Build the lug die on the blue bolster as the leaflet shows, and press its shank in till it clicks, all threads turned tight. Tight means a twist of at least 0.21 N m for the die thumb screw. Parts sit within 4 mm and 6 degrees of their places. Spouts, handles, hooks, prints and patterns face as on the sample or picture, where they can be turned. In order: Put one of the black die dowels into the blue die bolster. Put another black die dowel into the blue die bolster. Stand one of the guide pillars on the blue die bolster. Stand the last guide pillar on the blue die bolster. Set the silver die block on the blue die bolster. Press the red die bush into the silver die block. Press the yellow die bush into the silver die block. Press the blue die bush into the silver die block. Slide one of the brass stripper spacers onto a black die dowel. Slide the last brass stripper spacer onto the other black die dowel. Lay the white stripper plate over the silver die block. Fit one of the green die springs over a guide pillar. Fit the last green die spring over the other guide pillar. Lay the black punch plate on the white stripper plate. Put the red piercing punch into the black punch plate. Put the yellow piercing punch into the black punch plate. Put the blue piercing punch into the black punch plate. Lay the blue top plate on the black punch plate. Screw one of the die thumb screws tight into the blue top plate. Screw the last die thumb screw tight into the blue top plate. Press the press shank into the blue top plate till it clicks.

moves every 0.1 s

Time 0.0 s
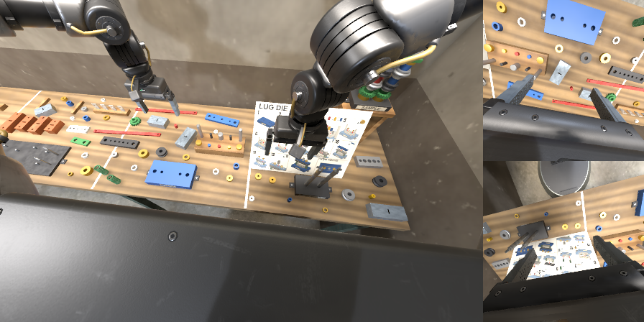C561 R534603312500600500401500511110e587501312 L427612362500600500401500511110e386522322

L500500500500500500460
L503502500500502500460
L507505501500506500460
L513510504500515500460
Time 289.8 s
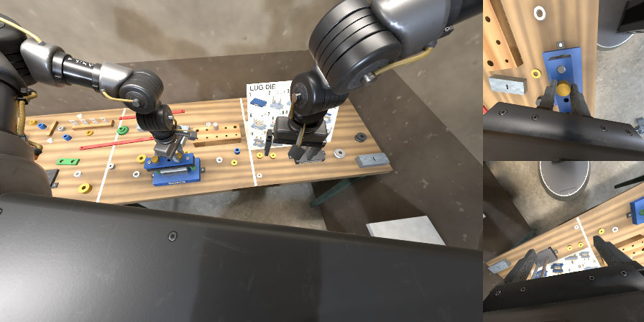C561 R534603312500600500401500511110e587502312 L439641331497600501474500404026e390540328

L500501499500518500500e500499500
L500501499500518500500
L500501499500518500500
L500501499500518500500
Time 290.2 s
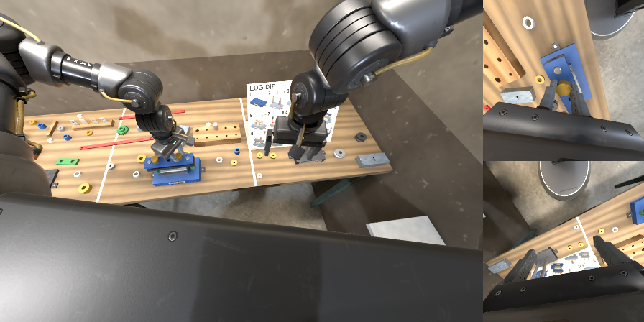C561 R534603312500600500401500511110e587501312 L439640331497600501453500412026e389539328

L500501499500518500500
L500501500500518500500
L500501500500518500500e500498500
L500501500500518500500
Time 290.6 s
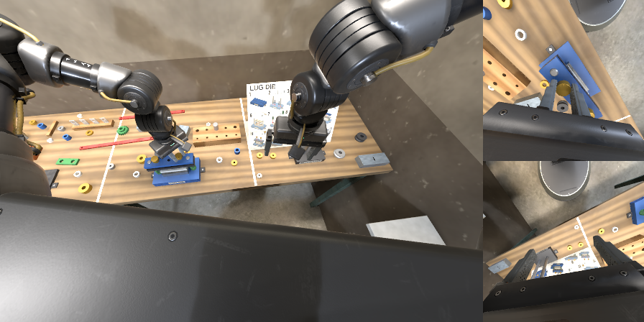C561 R534603312500600500401500511110e587501312 L439641331498600502430500429026e389539328

L500501500500518500500
L500501499500518500500
L500501499500518500500
L500501499500519500500
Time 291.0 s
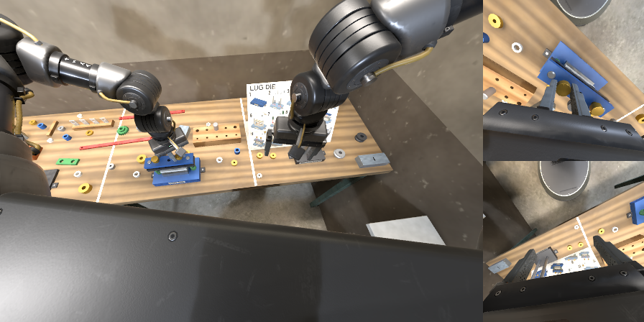C561 R534603312500600500401500511110e587502312 L439641331498600503414500449026e389539327

L500501499500517500500
L500501499500511500500
hold
hold
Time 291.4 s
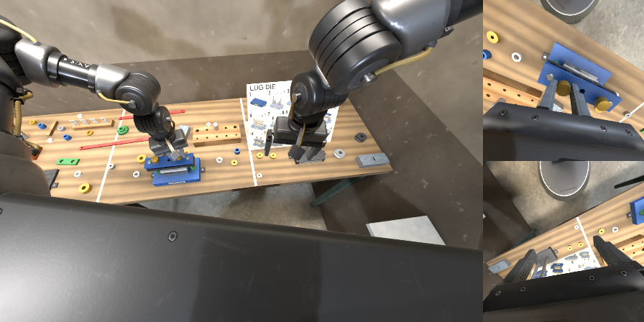C561 R534603312500600500401500511110e587502312 L439641331499600503407500463026e388539327

L500501500500500500511
hold
hold
hold
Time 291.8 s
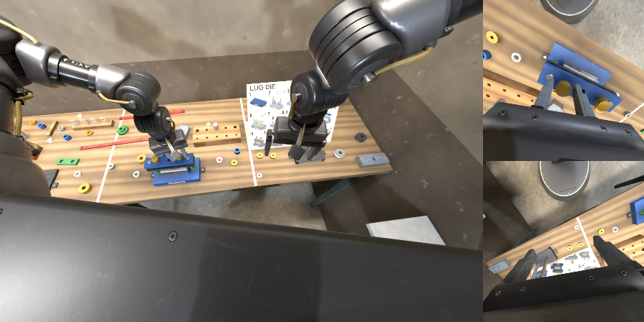C561 R534603312500600500401500511110e587502312 L439641331499600503407500463037e388539327

L500500500500499500500
L500500499500493500500
L500499499500485500500
L500499500500481500500e502497501
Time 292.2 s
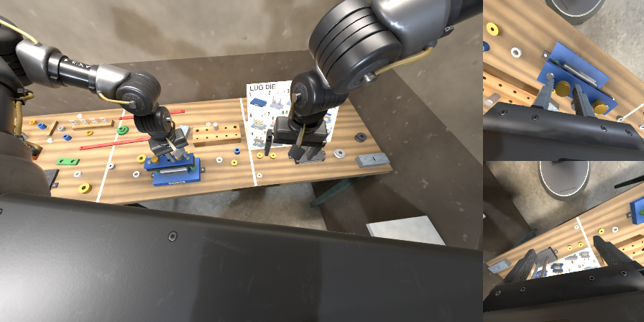C561 R534603312500600500401500511110e587502312 L439641331498600503413500451037e388540327

L500500500500481500500
L500500500500481500500
L500500500500481500500
L500500500500481500500
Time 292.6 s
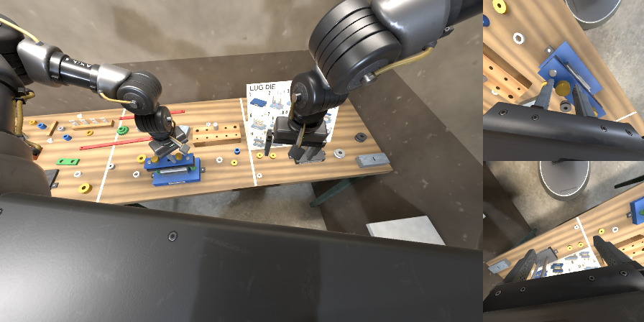C561 R534603312500600500401500511110e587502312 L439641331498600502429500429037e389539327

L500500500500481500500
L500499500500482500500
L500499500500482500500
L500500500500481500500
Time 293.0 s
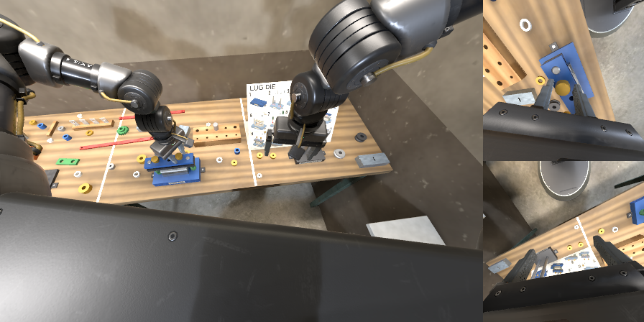C561 R534603312500600500401500511110e587502312 L439641331497600501450500413037e389540327

L500500500500481500500e502498501
L500500500500481500500
L500499501501481500500
L500500500500481500500
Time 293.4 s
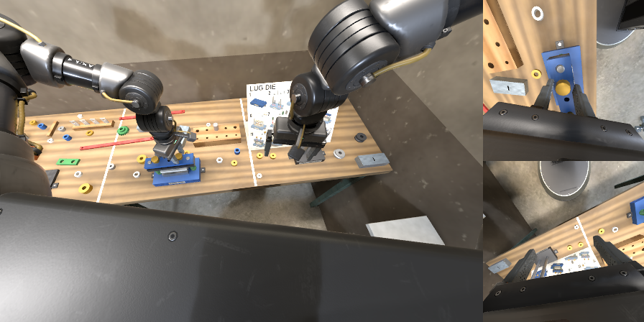C561 R534604312500600500401500511110e587502312 L439641331497600501476500403037e389540328

L500500500500481500500
L500500500500482500500
L500500500500482500500
L500499500500481500500
